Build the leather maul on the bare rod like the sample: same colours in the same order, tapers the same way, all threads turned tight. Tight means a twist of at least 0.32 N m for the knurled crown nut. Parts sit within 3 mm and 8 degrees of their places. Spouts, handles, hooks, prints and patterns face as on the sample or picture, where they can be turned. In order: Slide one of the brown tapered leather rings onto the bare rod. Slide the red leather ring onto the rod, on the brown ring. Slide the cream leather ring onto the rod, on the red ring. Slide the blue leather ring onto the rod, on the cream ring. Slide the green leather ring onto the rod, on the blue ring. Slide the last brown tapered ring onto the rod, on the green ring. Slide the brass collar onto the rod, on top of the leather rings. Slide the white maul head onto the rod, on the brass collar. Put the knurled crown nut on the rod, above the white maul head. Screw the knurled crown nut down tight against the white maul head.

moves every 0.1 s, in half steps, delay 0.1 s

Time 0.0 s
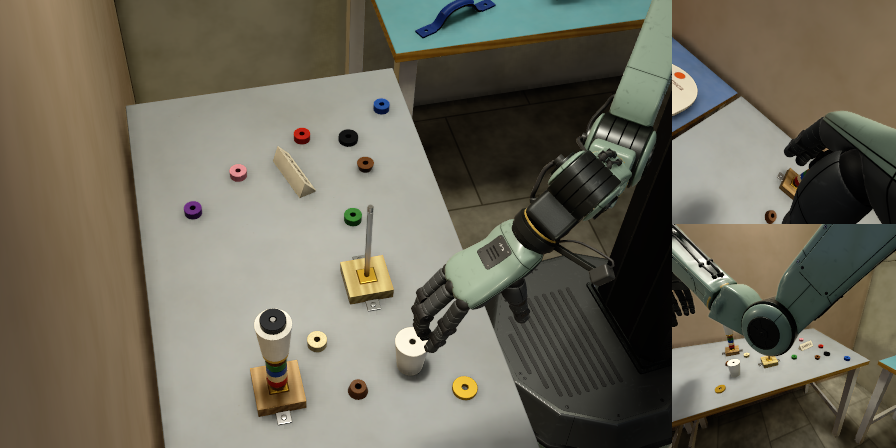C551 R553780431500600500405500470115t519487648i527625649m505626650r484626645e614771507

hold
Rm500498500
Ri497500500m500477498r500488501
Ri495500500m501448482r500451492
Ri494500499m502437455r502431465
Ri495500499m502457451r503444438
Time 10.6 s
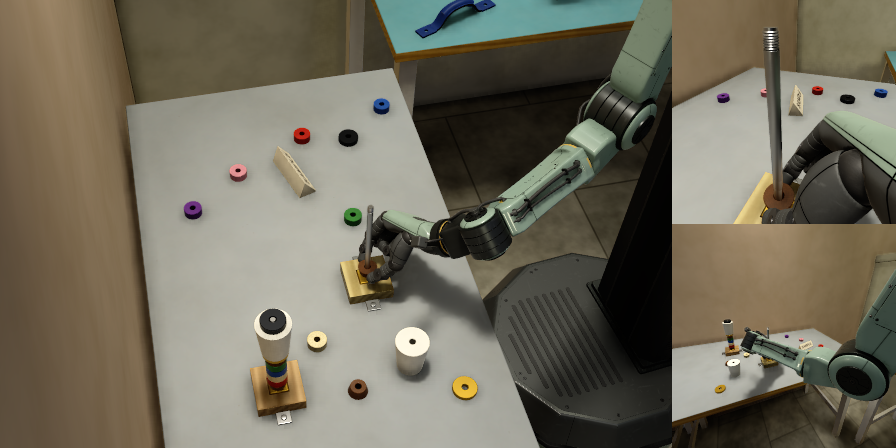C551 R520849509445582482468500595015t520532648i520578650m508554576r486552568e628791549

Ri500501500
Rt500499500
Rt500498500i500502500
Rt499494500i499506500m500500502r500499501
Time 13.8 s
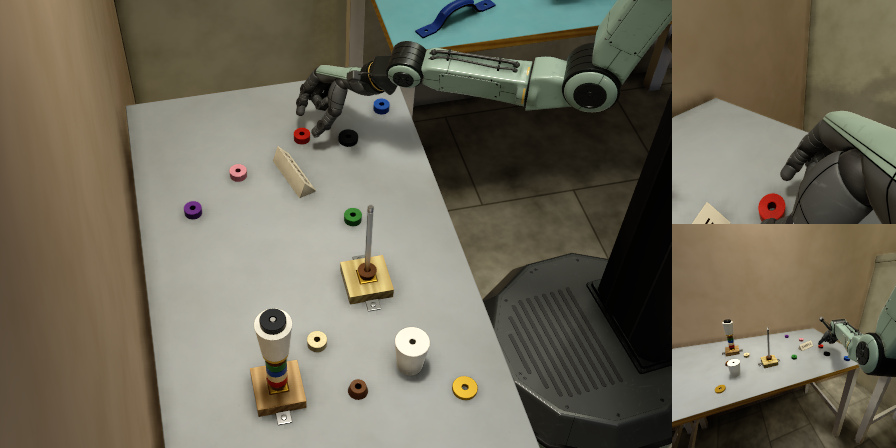C551 R491848604450582472452500588030t519522649i520590650m508552590r486548580e620790572

hold
hold
hold
R494508498
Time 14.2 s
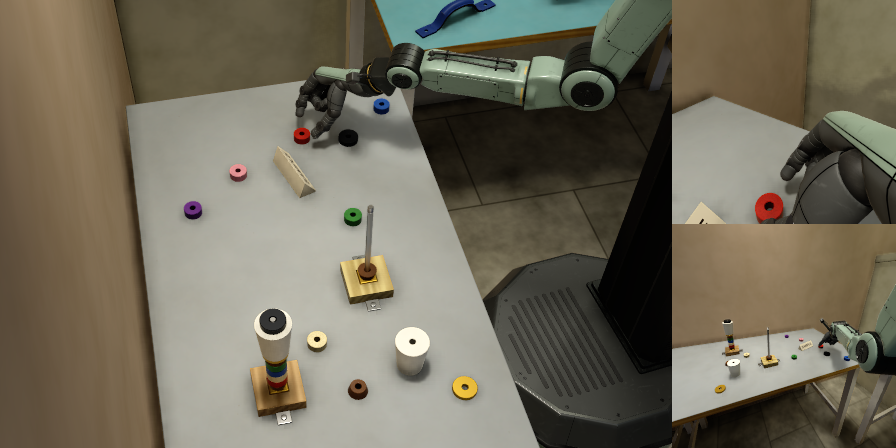C551 R491850605450582472452500588030t519522649i520590650m508552590r486548580e619790572

R489516495
R488524492
R490528493t500503499
R493524496t500507499i500496500
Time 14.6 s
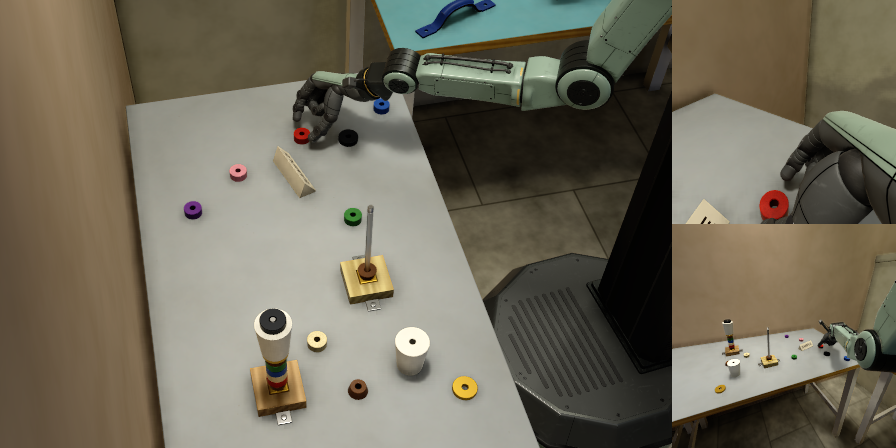C551 R489853604450582472452500588030t519522649i520590650m508552590r486548580e617789573

R496518499t500509500i500493500
Rt500510500i500490500
R502502501t500509500i501489500
Rt499505500
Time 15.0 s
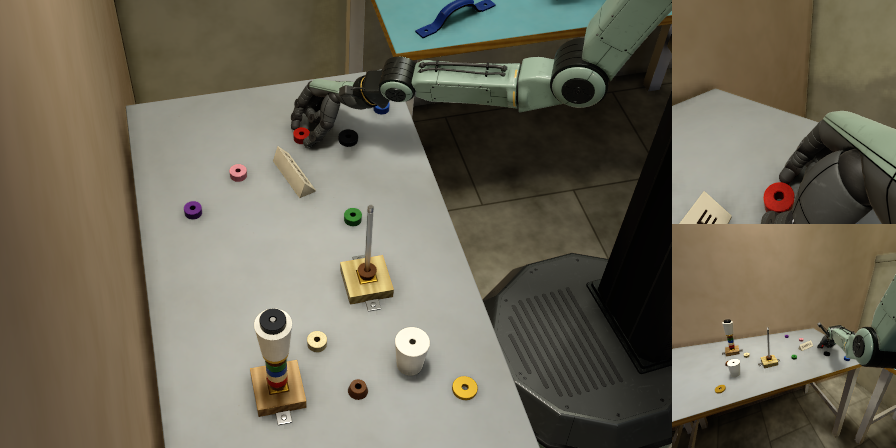C551 R488856604450582472452500588018t520531649i520583650m508552590r486548580e614789573

Rt499502499i500498499m500500499r500500499
Rt500506498i501494498m500499496r500500497
Rt500510497i501491497r500500496
R501500498t500509498i501492498m500500496r500500496
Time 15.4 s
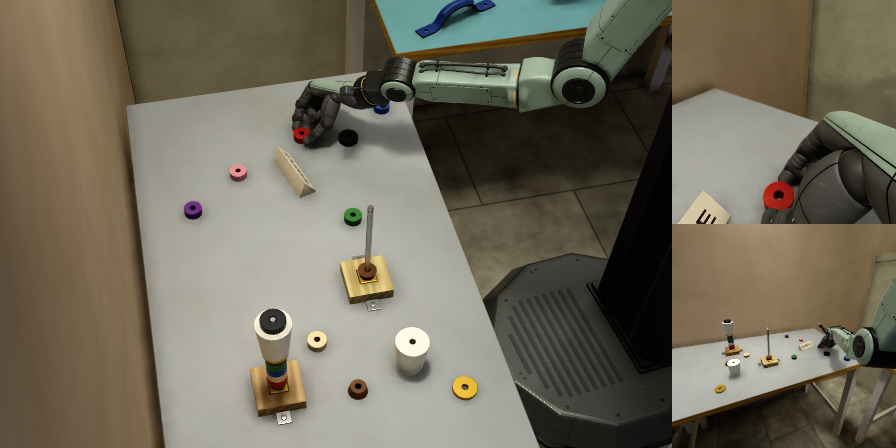C551 R488857604450582472452500588015t521532649i521581650m508552587r486548578e615789573

R500488500m500500496r500500497
R501470498t499505499i500495499m500500496r500500497
R503444489t499502499i500498499m500500496r500501497
R508428473m500500496r500501497
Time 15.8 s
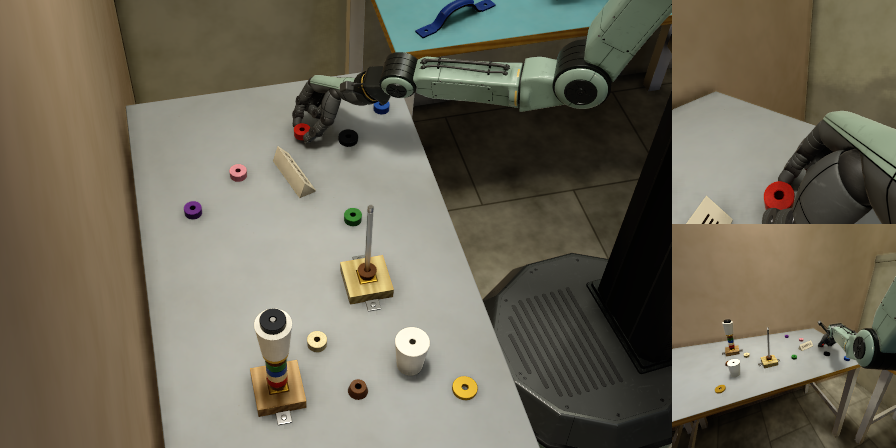C551 R489852603450582472452500588015t520532648i520581650m508552582r486549573e616789573

R517426451500502500500t500503499m500501497r500501498
R525436430500504500500t501505499i501496499r500501498
R527444416500504500500t501506499i501495499m500501498r500501498
R528450412500504500500t501507499i501494499m500501498r500501498
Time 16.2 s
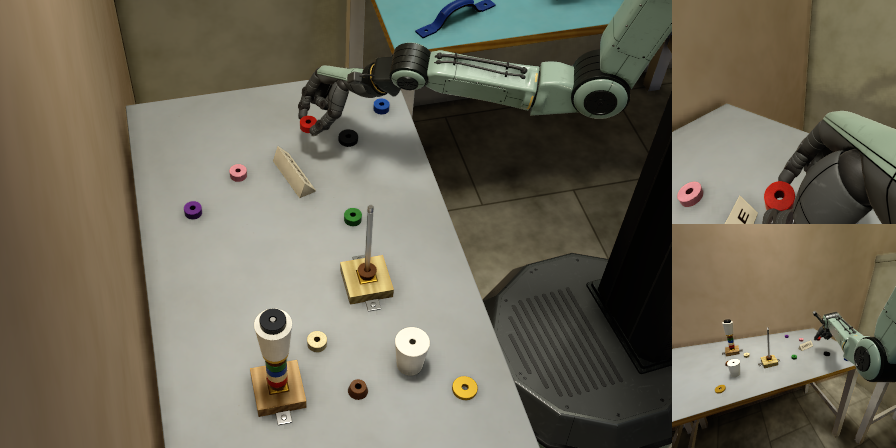C551 R493837591449582474454500589016t520532648i520581649m508553579r486550570e623791569

R530452413500504500500t501508499i501493499m500501498r500501498
R530452413498504499500t501508498i501491498
R529450410498504499500m500500499
R531450411500504500500t501509498i501490498
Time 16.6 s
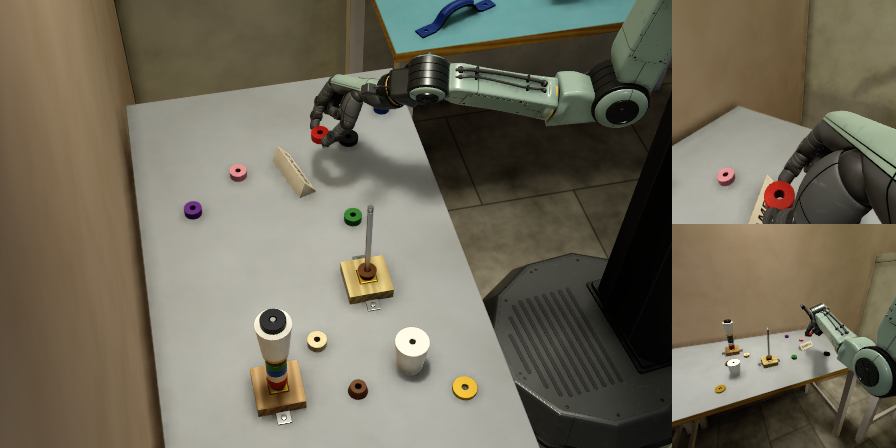C551 R499826572448582476457500590015t520533648i520581649m508554576r486551568e630793564

R531450411500504500500
R528452412
R528452412498502499500
R529450410498504499500
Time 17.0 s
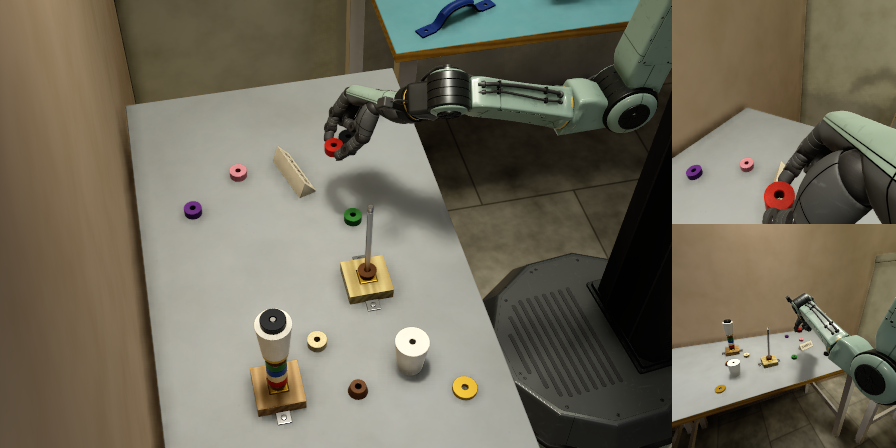C551 R505816553447582478460499592015t520533648i520581649m508554576r486551568e632793561

R529450410498504499500
R529450410498504499500
R531452411
R529450410500504500500
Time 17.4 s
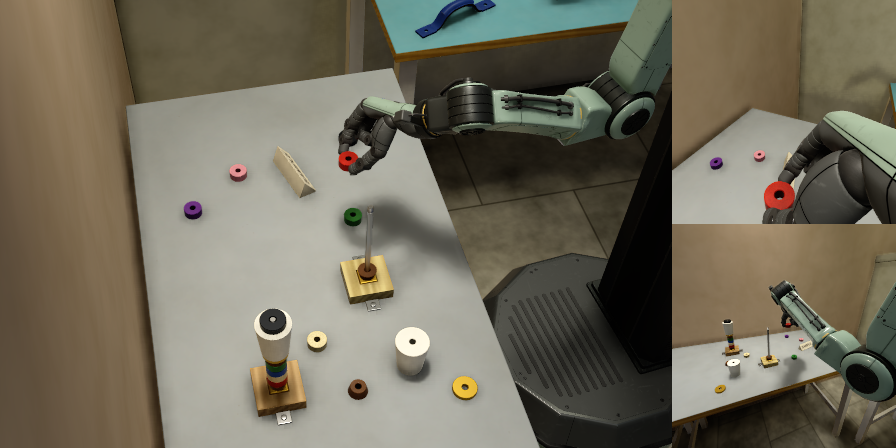C551 R512805534446582479464500593015t520533648i520581649m508554576r486551568e629792557

R528454412501504498500
R528460412499504498500
R525482422
R520506439500502500500
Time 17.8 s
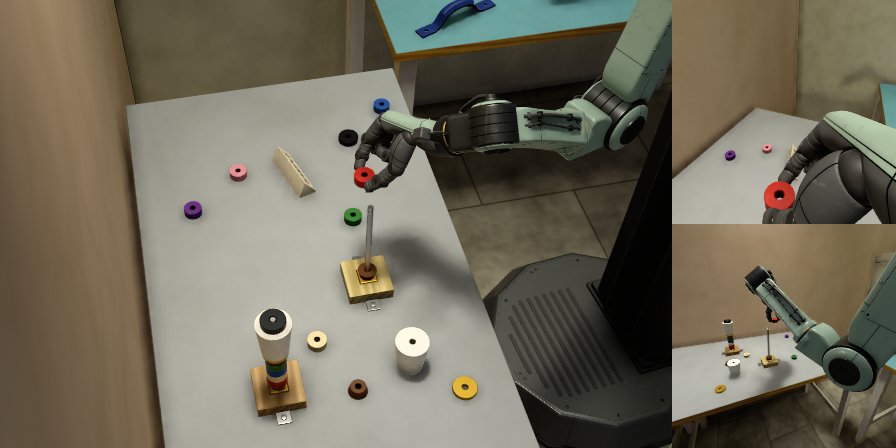C551 R517796518446582481467500594015t520533648i520581649m508554576r486551568e623790548

R510522466
R504528487t501506499i501494499
R501520498t501503500i500497500m500500501
Rm500500502r500500501
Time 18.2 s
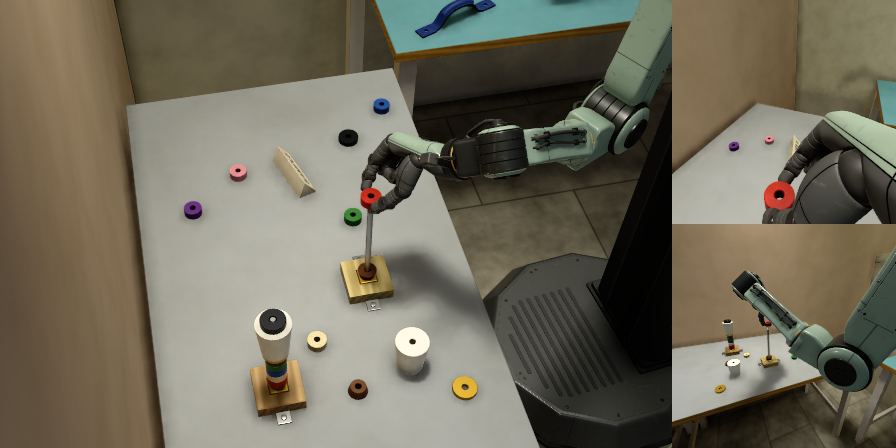C551 R520800509445582482468499595016t520532648i520581650m508554576r486551568e623790545

Rr500499502
Rt500505499i500495499m500499502
R501500498
R501506498
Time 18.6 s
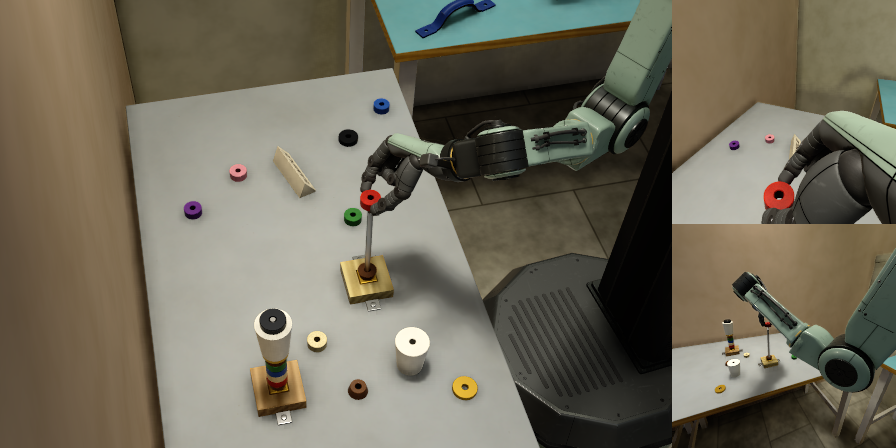C551 R520801509446582482468500595016t520532649i520581650m508553578r486550570e624790545

R501512496
R501514498
R500516500
R500528500
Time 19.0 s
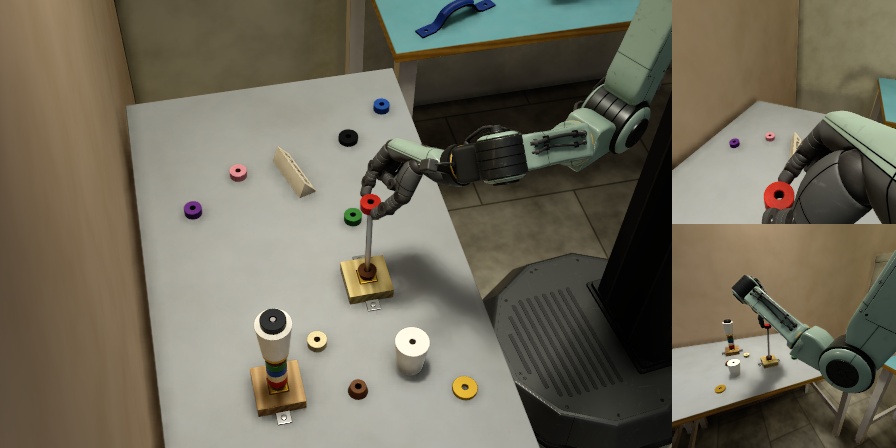C551 R520803509446582482468500595015t520532649i520581650m508553579r486550570e624790545

R502540501
R502560501
R500576500
R500586500t501506499i501494499m500500501r500500501
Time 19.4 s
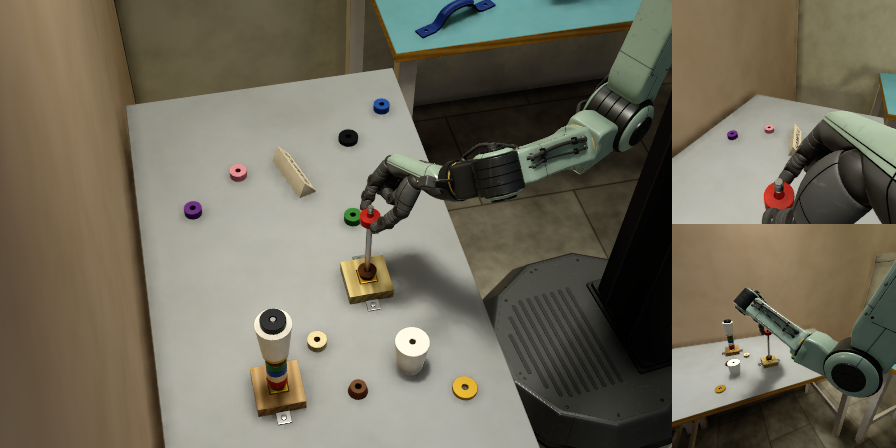C551 R520814509446582482468500595015t520532649i520581650m508553579r486550570e626791547

R500586500t501507499i501493499m500501500
R500586500t501508498i501492498m500501499r500501499
R500584500t500509498i501490498m500501498r500501498
R502576501t501510498i502489498m500500498r500501498
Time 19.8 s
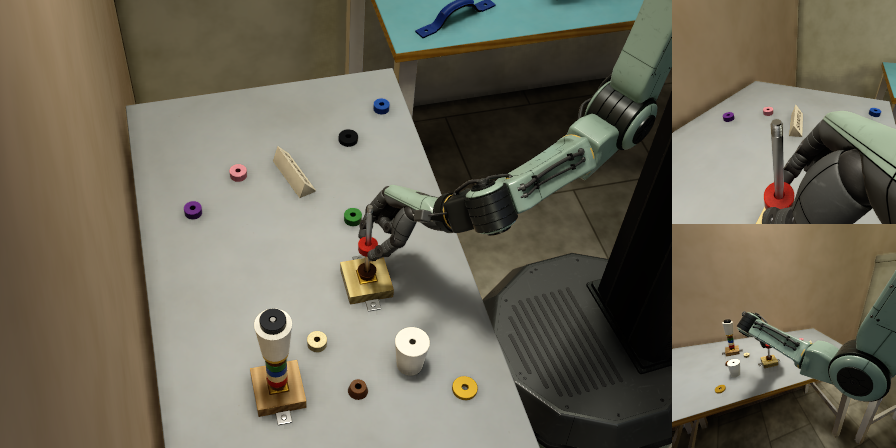C551 R520833509445582482468499595015t520533648i520581650m508554578r486551570e628791549

R502564501t500508498i501492498m500500499
R502544501t500503499i500497499m500500501r500500501
R500524500t500499500i500501500
R500510500i500501500
